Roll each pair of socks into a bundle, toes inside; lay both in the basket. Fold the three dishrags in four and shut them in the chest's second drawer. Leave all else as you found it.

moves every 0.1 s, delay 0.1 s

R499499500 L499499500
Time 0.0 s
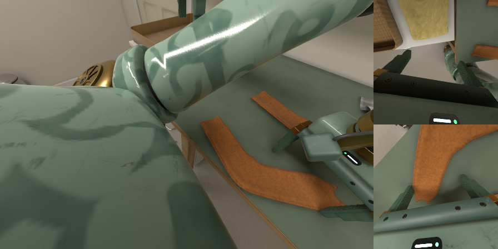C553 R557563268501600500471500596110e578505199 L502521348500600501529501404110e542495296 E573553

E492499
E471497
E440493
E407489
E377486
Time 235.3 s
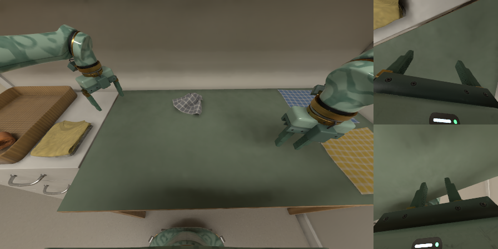C550 R577580300500600500598500479042e634532256 L420584356500600500554500584100e393520289 E500550

hold
hold
hold
R488500514501499500500 L514499503502502500492
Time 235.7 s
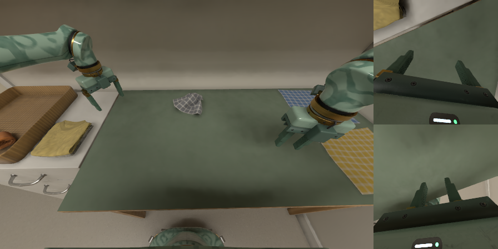C550 R577580300500600500598500479042e634532256 L420584356500600500554500584100e393520289 E500550

R477501529502497500500 L529499507503504500484
R471503537502496500500 L536500510504506501500
R471503537503496500500 L535500509504506501492
R471501536503496500500 L535498508504505500500
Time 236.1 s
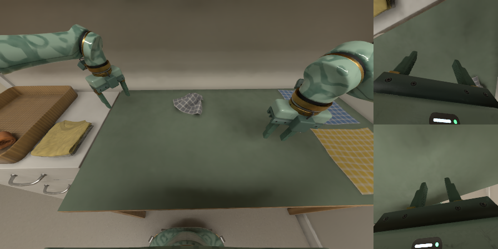C550 R569581310500600501598500482042e628532268 L429584359500600503559497581084e397520292 E500550

R471501536503496500500 L535499508504505500492
R471502537503496500500 L535500509504506500500
R471502537504496500500 L536500509504506500492
R471501537504496500500 L535499508504505501500
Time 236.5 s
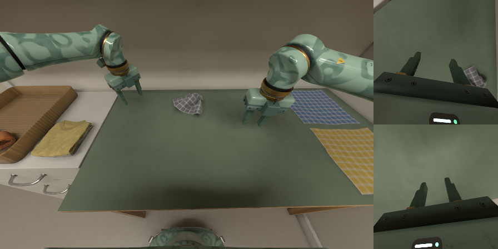C550 R557582325500600504599500488042e617532283 L444584363500600509565493576068e405520297 E500550

R472502536504497500500 L534499508504505501496
R474503531504497500500 L530501509505505501500
R477504527505497500500 L525503508506505500496
R478505525505497500500 L522503508506505501500
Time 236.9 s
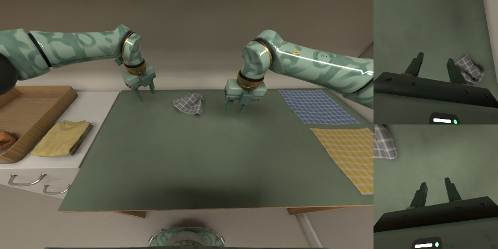C550 R546583340500600509600500492042e604532293 L458584366499599515571490570056e414521301 E500550

R478505524505498500500 L522503508506505501496
R478505524505498500500 L523504508506505501500
R478505525505498500500 L523504508506504501496
R478505524505498500500 L522504509506504501500
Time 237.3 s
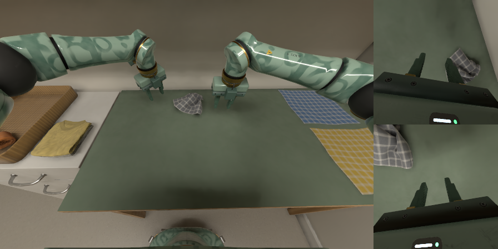C550 R537585350501599515600500496042e594534299 L468586370499597523576486564048e420522303 E500550

R478505524505497500500 L522504508506505501496
R478505525505497500500 L522504508506505501500
R480504523505498500500 L521503508506504501500
R487502514 L513501505
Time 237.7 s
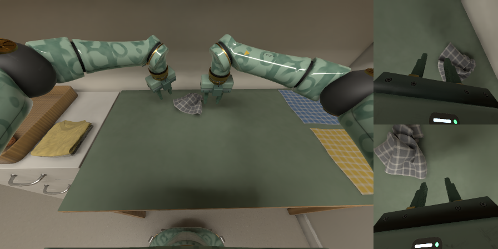C550 R528588361500598521600500500042e583535303 L477588374499595531580482557040e427524305 E500550

L505500501502501500500
R500499500
hold
R501499499 L500500501500501501497
